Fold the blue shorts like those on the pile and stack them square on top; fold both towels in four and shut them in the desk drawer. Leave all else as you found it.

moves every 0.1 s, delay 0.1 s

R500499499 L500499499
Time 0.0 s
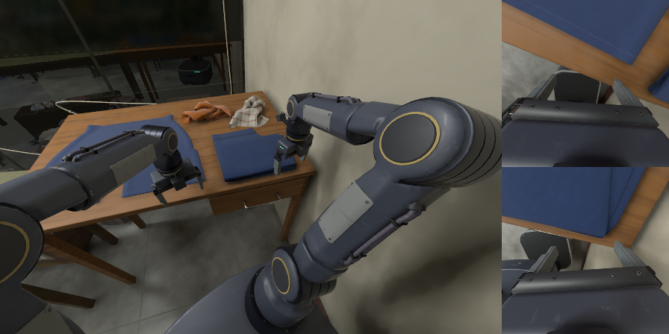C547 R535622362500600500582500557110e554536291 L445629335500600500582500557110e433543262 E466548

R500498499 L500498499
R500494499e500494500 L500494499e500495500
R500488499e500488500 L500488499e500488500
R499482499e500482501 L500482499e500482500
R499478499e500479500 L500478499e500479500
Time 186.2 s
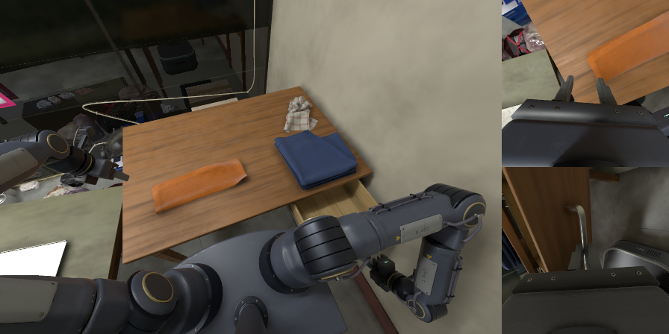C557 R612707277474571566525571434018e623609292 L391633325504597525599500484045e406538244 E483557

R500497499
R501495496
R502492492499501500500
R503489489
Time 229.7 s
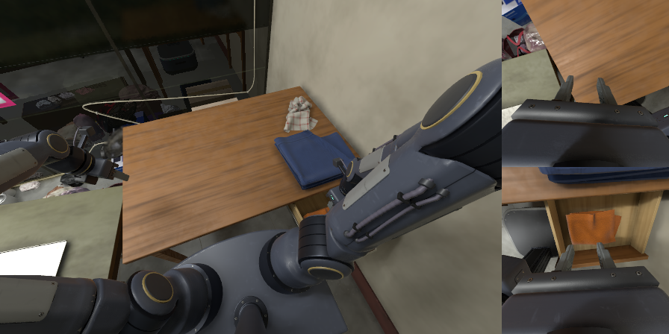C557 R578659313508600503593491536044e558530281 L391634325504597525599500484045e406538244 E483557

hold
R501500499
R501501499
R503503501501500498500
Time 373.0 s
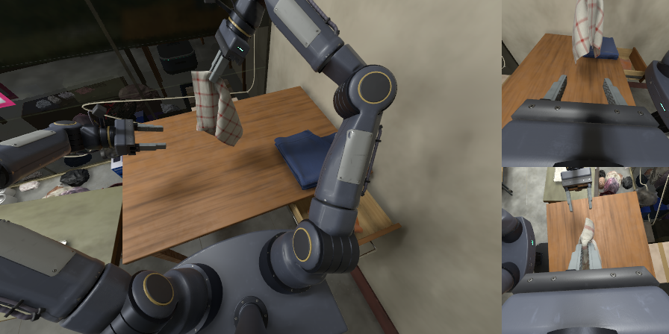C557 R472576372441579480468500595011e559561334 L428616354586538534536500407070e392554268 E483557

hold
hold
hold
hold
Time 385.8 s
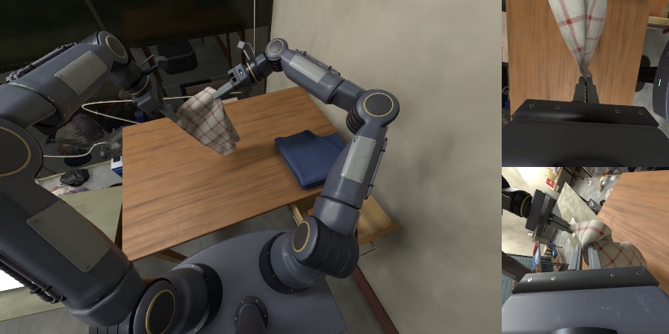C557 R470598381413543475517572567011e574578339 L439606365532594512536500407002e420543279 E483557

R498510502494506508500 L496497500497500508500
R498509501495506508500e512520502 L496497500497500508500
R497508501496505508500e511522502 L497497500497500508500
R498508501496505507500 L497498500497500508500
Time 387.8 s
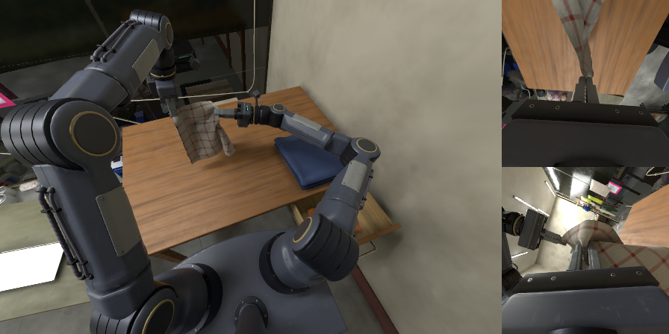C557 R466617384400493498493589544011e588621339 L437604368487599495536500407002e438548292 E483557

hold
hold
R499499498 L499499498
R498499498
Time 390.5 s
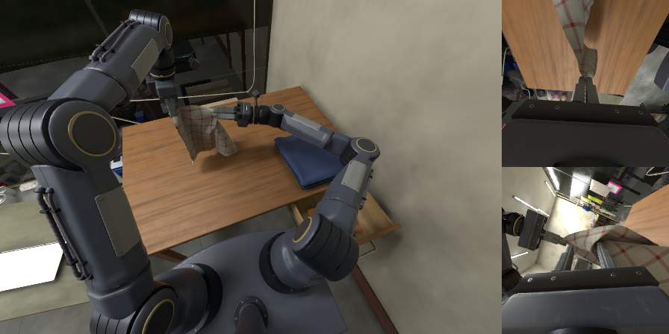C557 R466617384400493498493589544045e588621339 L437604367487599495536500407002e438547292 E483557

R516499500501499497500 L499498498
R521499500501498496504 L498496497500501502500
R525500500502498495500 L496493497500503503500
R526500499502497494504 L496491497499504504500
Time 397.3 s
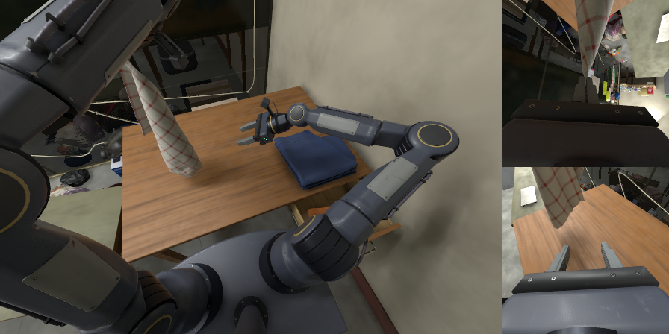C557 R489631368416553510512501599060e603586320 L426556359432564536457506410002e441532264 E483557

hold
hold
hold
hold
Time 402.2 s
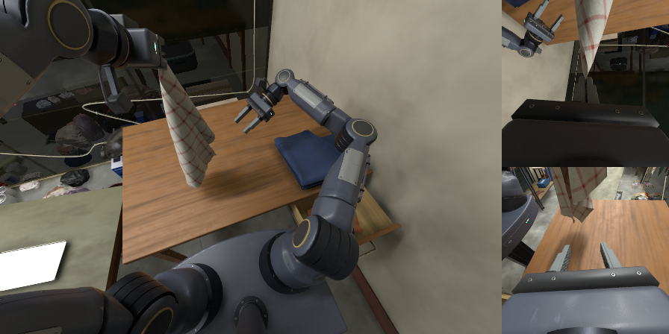C557 R489630379428550453446501584057e579606344 L451556353509564576400505508002e421532235 E483557

L500499498
hold
hold
hold
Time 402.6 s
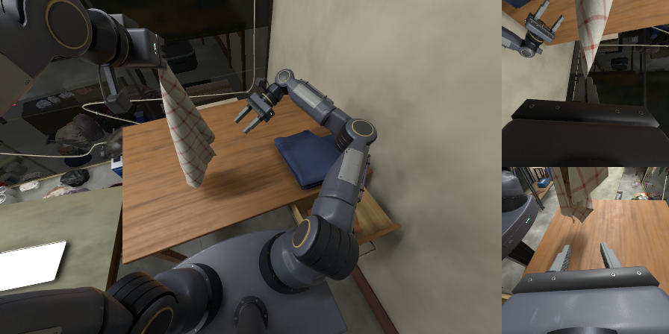C557 R489630379428550453446501584057e579606344 L451556353510564576401505509002e420532235 E483557

hold
hold
hold
hold
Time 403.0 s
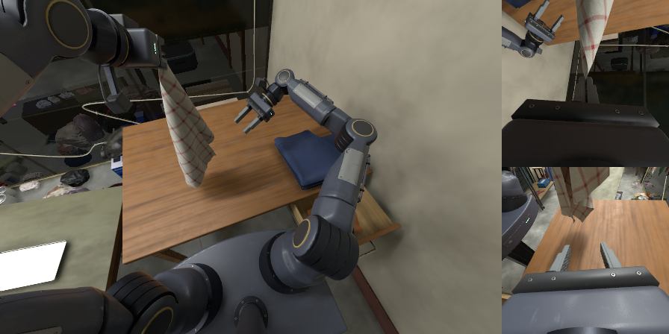C557 R489630379427550453446501584057e579606344 L451556353510564576401505509002e420532235 E483557

hold
hold
hold
hold
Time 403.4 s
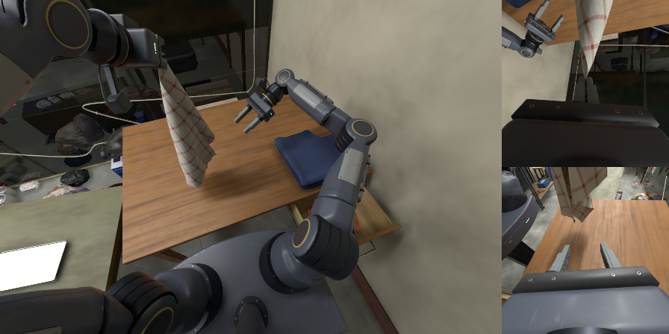C557 R489630379427550453446501584057e579606344 L451556353510564576401505509002e420532235 E483557

hold
hold
R498499497500499501500
R495500494500499501496
R492502490500499501500
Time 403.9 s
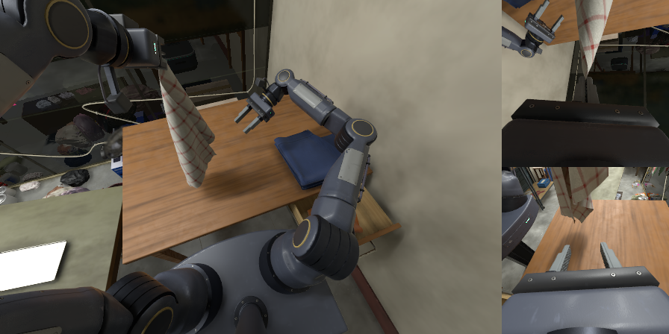C557 R489630379427550452445500584057e579606344 L451556353510564576401505509002e420532235 E483557

R490503486499498501493
R487503483499497502500e500510500
R485504482499497503497
R484505480498498502500
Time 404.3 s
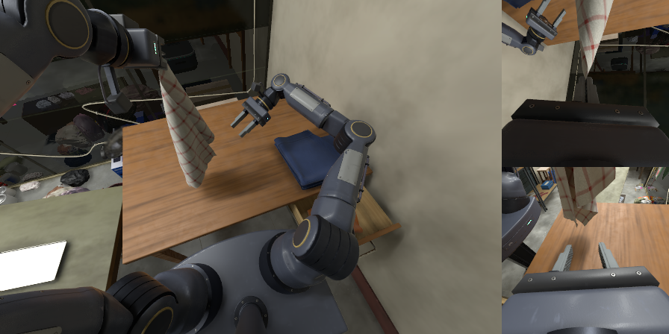C557 R485631374428548450443500582050e579609345 L451556353510564576401505509002e420532235 E483557

R482505479498498502497
R483504480499497502500
R483505480499497502500
R484505482
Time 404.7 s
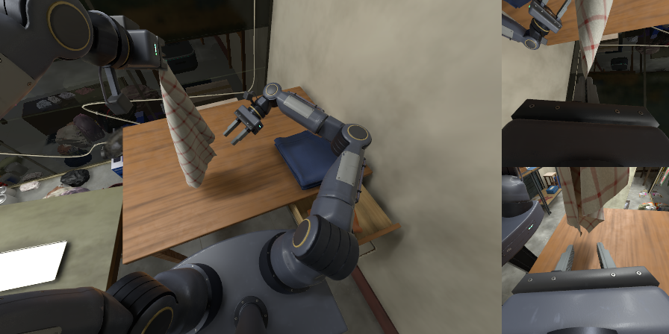C557 R478634365428544446440500580044e578612345 L451556353510564576401505509002e420532235 E483557

R485505483499499501497
R486505485
R486506486
R486506487
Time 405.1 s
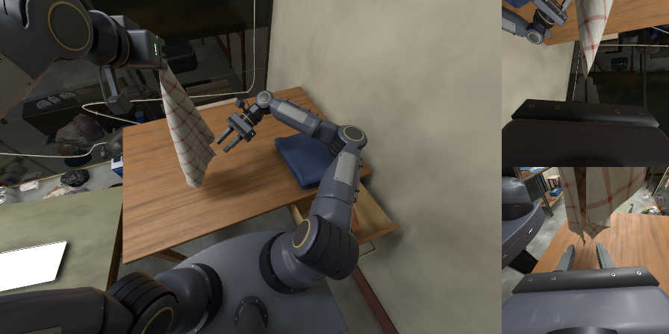C557 R471637358429542444438500579041e576614346 L451556353510564576401505509002e420532235 E483557

R486506487
R487505489
R489505490500500500497
R492504492
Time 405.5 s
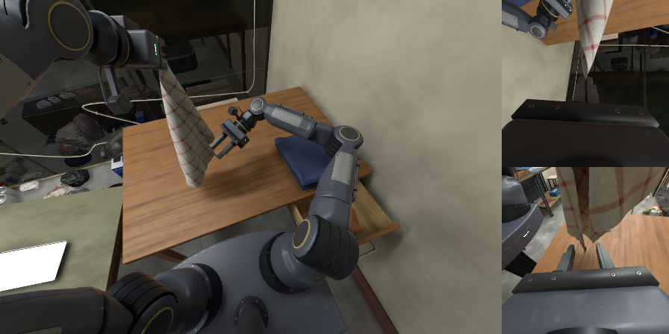C557 R465639353429542444438500578041e574615347 L451556353510564576401505509002e421532235 E483557

R494502494e497506501
hold
hold
hold
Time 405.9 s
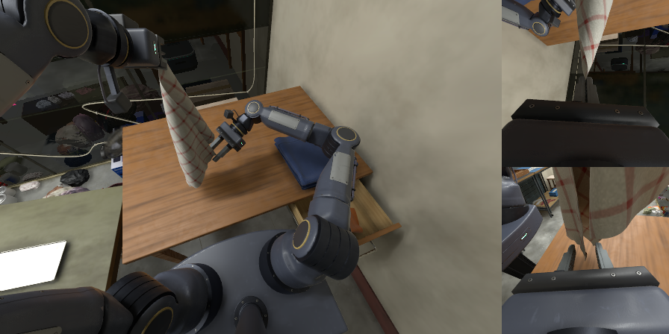C557 R462640351429542444438500579038e573616347 L451556353510564576401505508002e421532235 E483557

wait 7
R500500499500500500496
hold
R500499499501500500488
R500499498
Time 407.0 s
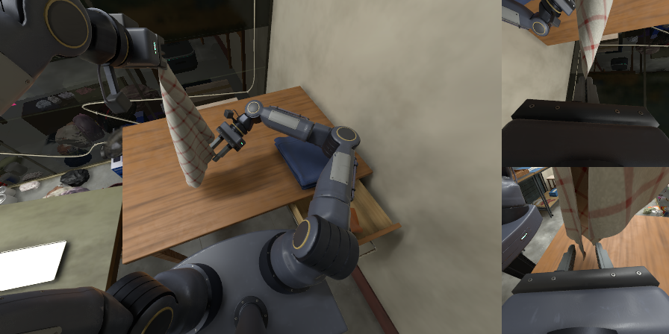C557 R462640351429542444438500579038e573616347 L451556353510564576401505509002e421532235 E483557

R500499498500500500500
hold
R500500499500500500489
hold
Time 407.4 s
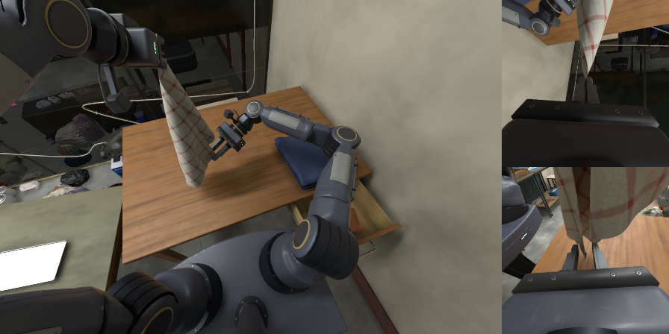C557 R462640351429542444438500579026e573616347 L451556353510564576401505509002e421532235 E483557

R499500499500500500493
R499499498
hold
hold
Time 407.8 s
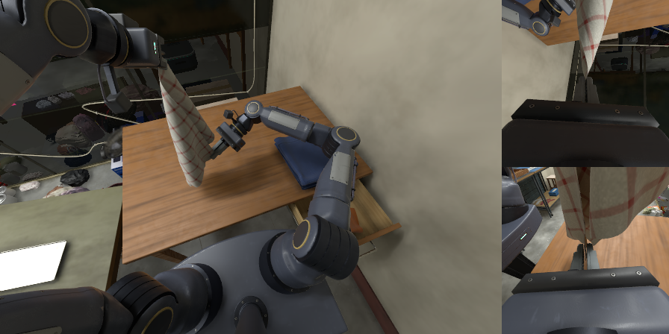C557 R462640351429542444438500579006e573616347 L451556353510564576401505509002e421532235 E483557

R500499499500500500495
hold
hold
R500500499
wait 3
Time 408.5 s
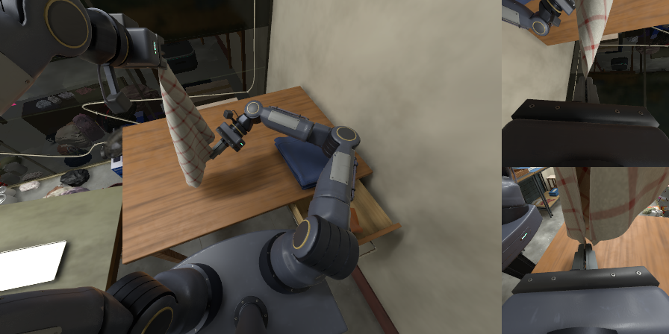C557 R462640351429542444438500579002e573616347 L451556353510564576401505509002e421532235 E483557

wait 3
R501498500 L498500499500499500500
R503496502501501499500 L497500499500497500500
R505494504502502498500 L494500499499495500500
R506492506503502497500 L492499499499493500500
R508490508503502497500 L489500500499491500500
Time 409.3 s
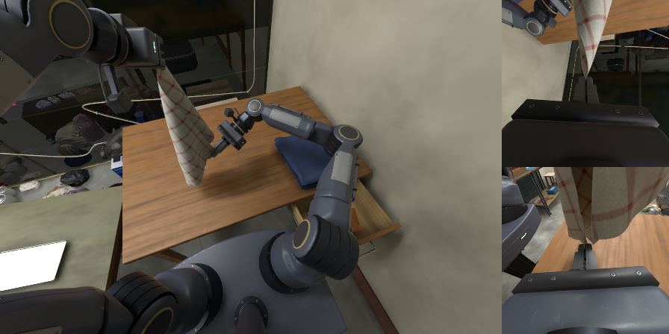C557 R463639352429545446440500580002e574614347 L449556353506565576400506503002e421532235 E483557

R509489509503502496500 L488501500498490500500
R510487510504503496500 L486501500498488500500
R511486511504503495500 L485500500498486499500
R512486512504503494500 L484500500498486499500
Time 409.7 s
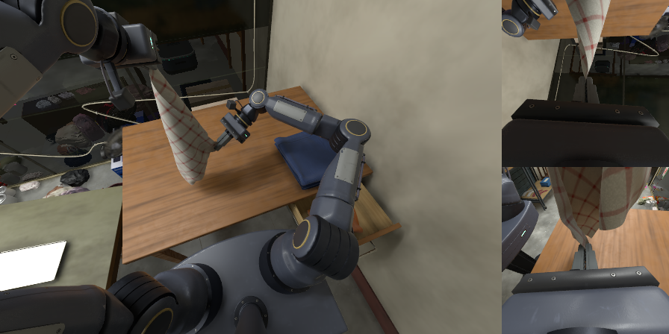C557 R467634357430551451443499582002e576607346 L443557354494567574401506486002e422531237 E483557

R512486513504503494500 L483501500498485500500
R511486513505503494500 L483502500498485500500
R511486512505503494500 L483501500498485499500
R509487511505503494500 L484501500497485498500
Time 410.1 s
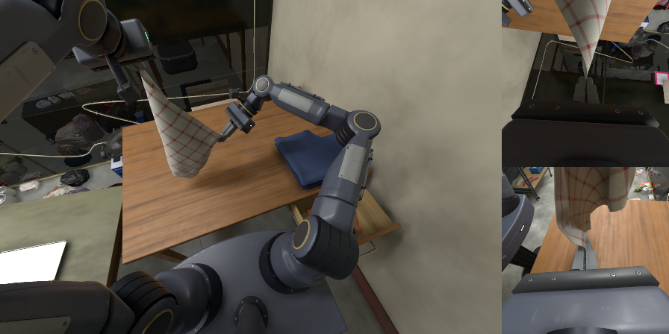C557 R473628363433561458446499584002e577598344 L436557354479569569406506465002e423531240 E483557

R509488511505503494500 L485502501497485499500e511498513
R509489511505503494500 L486503501497486499500
R508490510505503494500 L487503500498487498500
R507490511505503493500 L485505500497486497500
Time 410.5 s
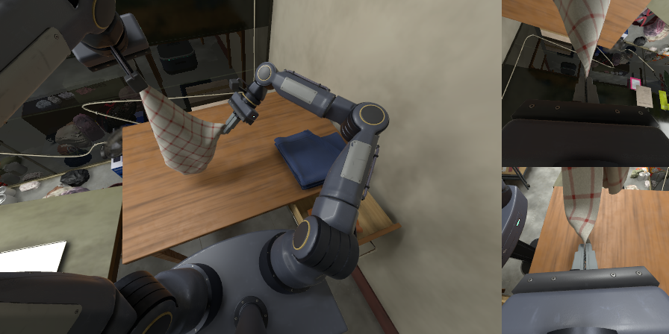C557 R476623368437569465450497586002e577590342 L430558355467573560416506446002e427530245 E483557

R507490511505503492500 L484507501497485497500
R508490511506503492500 L484509501497484496500
R508489511507504492500 L484511501497483496500
R507490511506504492500 L485511500497484495500
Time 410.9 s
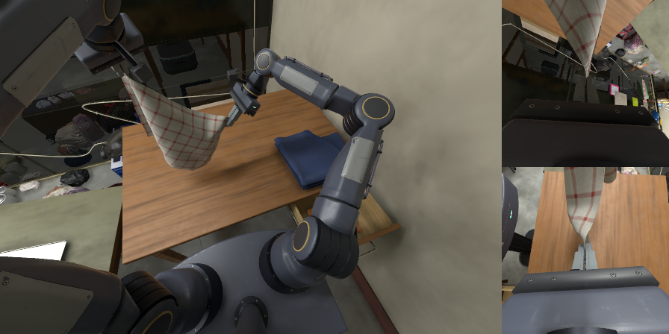C557 R480619373444579474453495588002e575582341 L423562356458577548431508428002e430530252 E483557

R507489512506503491500 L485513500497484495500
R506490511506502491500 L486514501497484494500
R506491510507503491500e490489499 L487514501498485494500
R506492510507503491500e490490499 L487514501499485494500
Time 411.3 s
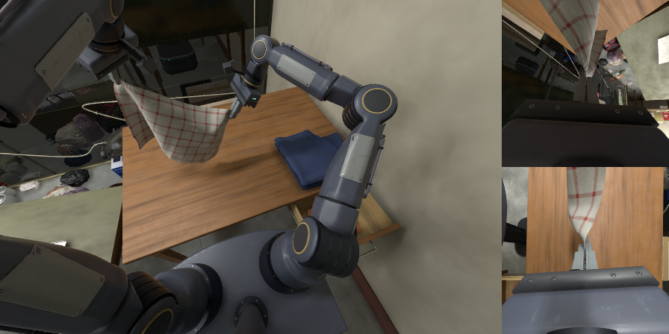C557 R483615379454587484456493590002e571575339 L417568357455583534451509413002e433531259 E483557

R506492509506503491500 L489514500499485495500
R505494508506502491500 L490514500499486495500
R504495508506502491500 L491515501499487495500
R503496507505502492500 L492515501500488495500
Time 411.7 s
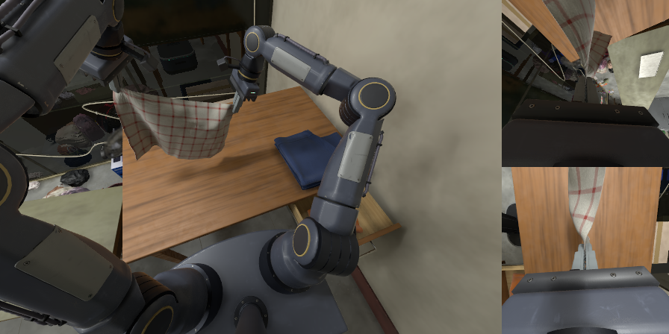C557 R485613383466594494459491590002e566570338 L412575358456587523472510405002e434533266 E483557

R503496506505502492500 L494517501500489495500
R503496506506503491500 L494518501500488495500
R502496506506503490500 L494520500500488495500
R502496506506502490500 L494523500501488495500
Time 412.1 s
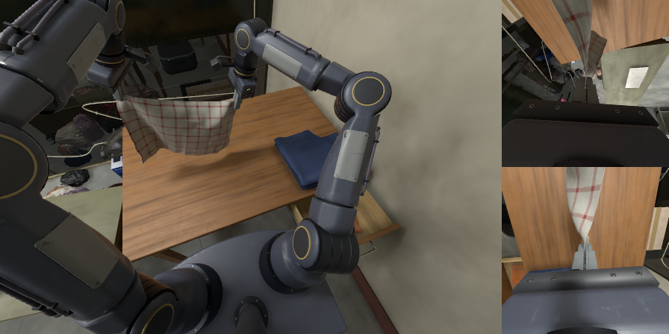C557 R486611386478597503461488591002e561567337 L410582359459590515490512401002e434535271 E483557

R503497506506502490500 L495524501501488495500
R503497506506502490500 L496524501501488495500
R503497505506502490500 L495525501501488495500
R502497505505502490500 L495524500502489496500
